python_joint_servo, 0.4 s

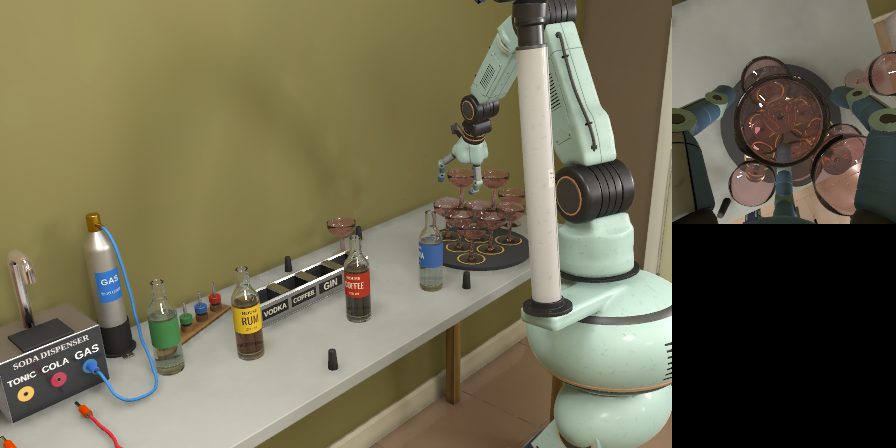R joints 14 14 116 -8 17 126, 494 -148 194, 39 -17 -90, -64 -76 -13, 93, tips 0 -62 147, 52 30 146, -35 21 146. Torso joints 276. Base. Camera -843 1147 776, 79 -51 -35, -56 -83 -6
arm.servo_j([0.252, 0.251, 2.032, -0.144, 0.289, 2.190])
arm.gripper.move(0.093)
arm.move_thumb(0.000, -0.062, 0.147)
arm.move_index(0.052, 0.030, 0.146)
arm.move_middle(-0.035, 0.021, 0.146)
torso.move(0.276)
base.move(0.000, 0.000, 0.000)

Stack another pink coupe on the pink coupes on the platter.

arm.servo_j([0.253, 0.112, 2.063, -0.104, 0.389, 2.159])
arm.move_middle(-0.036, 0.020, 0.146)
